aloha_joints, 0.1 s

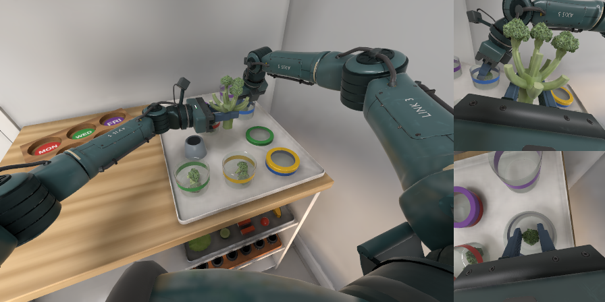R joints 95 33 -111 48 -80 56 12, 699 -329 885, 41 2 -91, 5 -100 0, 33. L joints 73 -2 -82 47 -21 41 -91, 557 -223 965, 0 -99 -10, -100 0 0, 33. Torso joints 331. Base. Head -21 43. Camera 106 -30 1264, 68 -27 -69, -37 -93 0
[1.278, -0.038, -1.434, 0.825, -0.362, 0.707, -1.596, 0.30, 1.660, 0.573, -1.934, 0.842, -1.393, 0.970, 0.216, 0.30, 0.331, 0.000, 0.000, 0.000, -0.375, 0.754]

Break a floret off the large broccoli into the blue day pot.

[1.278, -0.037, -1.434, 0.826, -0.362, 0.707, -1.596, 0.18, 1.661, 0.576, -1.935, 0.847, -1.395, 0.969, 0.220, 0.43, 0.331, 0.000, 0.000, 0.000, -0.375, 0.754]
